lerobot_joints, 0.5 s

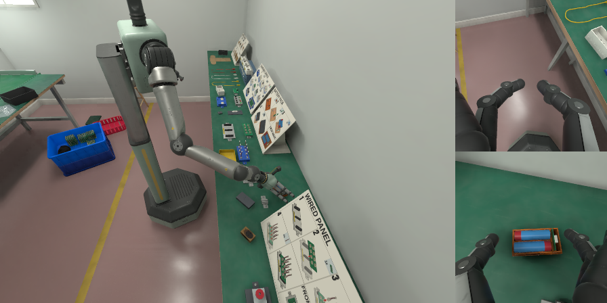R joints -7 35 33 64 -41 -12 107, 495 -675 47, 75 -11 -65, -7 -99 8, 99, tips 0 -59 145, 23 102 129, 0 58 147, -23 99 132. L joints -43 -1 23 140 20 -60 105, 298 494 185, 47 54 -70, 75 -66 -1, 17, tips 0 18 145, 23 -103 129, 0 -17 147, -23 -103 129. Torso joints 893. Base. Camera -45 -1087 879, 34 63 -70, 90 -44 3
{"right_j1.pos": -7.5, "right_j2.pos": 35.4, "right_j3.pos": 33.1, "right_j4.pos": 63.6, "right_j5.pos": -41.1, "right_j6.pos": -11.8, "right_j7.pos": 106.8, "right_grip.pos": 79, "right_thumb_x.pos": 0.0, "right_thumb_y.pos": -59.3, "right_thumb_z.pos": 145.0, "right_index_x.pos": 23.0, "right_index_y.pos": 102.3, "right_index_z.pos": 129.0, "right_middle_x.pos": 0.0, "right_middle_y.pos": 57.6, "right_middle_z.pos": 146.7, "right_ring_x.pos": -23.0, "right_ring_y.pos": 99.1, "right_ring_z.pos": 132.2, "left_j1.pos": -42.6, "left_j2.pos": -0.6, "left_j3.pos": 23.4, "left_j4.pos": 140.2, "left_j5.pos": 19.6, "left_j6.pos": -60.2, "left_j7.pos": 105.0, "left_grip.pos": 14, "left_thumb_x.pos": 0.0, "left_thumb_y.pos": 18.1, "left_thumb_z.pos": 145.1, "left_index_x.pos": 23.0, "left_index_y.pos": -102.7, "left_index_z.pos": 128.8, "left_middle_x.pos": 0.0, "left_middle_y.pos": -16.9, "left_middle_z.pos": 147.0, "left_ring_x.pos": -23.0, "left_ring_y.pos": -102.7, "left_ring_z.pos": 128.9, "t1.pos": 892.7, "forward.pos": 0.0, "left.pos": 0.0, "turn_left.pos": 0.0}

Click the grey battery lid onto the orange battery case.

{"right_j1.pos": -25.7, "right_j2.pos": 43.4, "right_j3.pos": 40.9, "right_j4.pos": 72.4, "right_j5.pos": -60.6, "right_j6.pos": -10.3, "right_j7.pos": 111.8, "right_grip.pos": 82, "right_thumb_x.pos": 0.0, "right_thumb_y.pos": -60.6, "right_thumb_z.pos": 144.9, "right_index_x.pos": 23.0, "right_index_y.pos": 102.0, "right_index_z.pos": 129.5, "right_middle_x.pos": 0.0, "right_middle_y.pos": 59.7, "right_middle_z.pos": 146.6, "right_ring_x.pos": -23.0, "right_ring_y.pos": 103.2, "right_ring_z.pos": 128.2, "left_j1.pos": -42.6, "left_j2.pos": -0.6, "left_j3.pos": 23.3, "left_j4.pos": 140.2, "left_j5.pos": 19.6, "left_j6.pos": -60.2, "left_j7.pos": 105.0, "left_grip.pos": 14, "left_thumb_x.pos": 0.0, "left_thumb_y.pos": 17.4, "left_thumb_z.pos": 145.0, "left_index_x.pos": 23.0, "left_index_y.pos": -102.3, "left_index_z.pos": 129.6, "left_middle_x.pos": 0.0, "left_middle_y.pos": -17.3, "left_middle_z.pos": 147.0, "left_ring_x.pos": -23.0, "left_ring_y.pos": -102.3, "left_ring_z.pos": 129.3, "t1.pos": 892.7, "forward.pos": -0.1, "left.pos": 0.2, "turn_left.pos": 0.0}
